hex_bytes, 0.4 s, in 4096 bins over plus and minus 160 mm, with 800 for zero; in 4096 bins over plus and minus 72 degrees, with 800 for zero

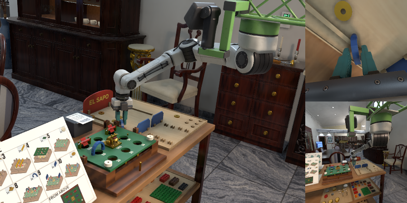R -103 678 1511, 0 100 0, 93 0 36, 24. Base. Camera 720, 3 35 94, 100 -8 0

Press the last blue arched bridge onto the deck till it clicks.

800800800800800800FEE800800800
